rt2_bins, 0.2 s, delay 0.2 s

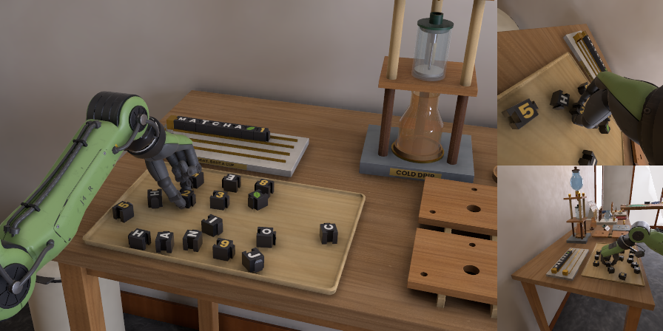R 503 -220 21, 10 -33 -94, 96 29 0, 11, tips 15 28 124, 15 64 126, 6 44 69, -10 41 61. Base. Camera -245 -778 596, 76 44 -49, 50 -87 0

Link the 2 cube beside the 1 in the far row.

0 128 128 128 127 128 129 212 128 127 128 128 129 128 128 128 128 128 128 128 128 128 128
